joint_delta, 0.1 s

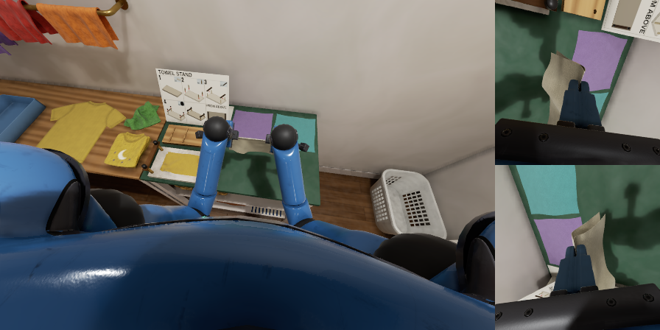R joints -28 9 127 -15 -108 -70, 495 -55 242, 51 0 -86, -86 1 -51, 2. L joints -14 5 132 -7 -107 -80, 496 139 241, 51 0 -86, 86 0 51, 2. Torso joints 719. Base. Head 8 64. Camera 92 8 824, 43 6 -90, 14 -99 0

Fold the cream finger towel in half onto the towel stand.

R500500499499501500501 L500500500499500500501 B500500500
